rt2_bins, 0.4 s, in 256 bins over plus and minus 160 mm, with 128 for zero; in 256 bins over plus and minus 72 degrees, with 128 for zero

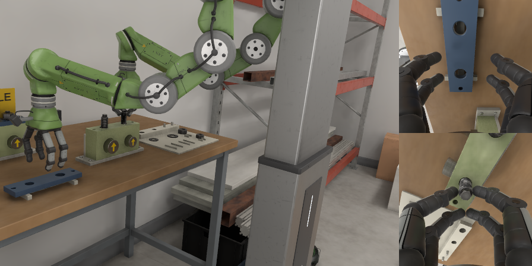R 520 41 144, 0 0 -100, 87 50 0, 19, tips 18 -17 145, 18 18 146, -18 8 143, -18 -8 143. L 436 414 68, 0 0 -100, 100 0 0, 70, tips 18 44 147, 18 -42 147, -18 -42 147, -18 43 147. Base. Camera -428 957 426, 54 -80 -25, -81 -58 9

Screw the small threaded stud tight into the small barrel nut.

0 134 138 128 128 128 215 218 128 128 128 128 128 128 128 128 128 128 128 128 128 128 128 128 128 128 113 128 128 128 128 128 128 128 128 128 128 128 128 128 128 128
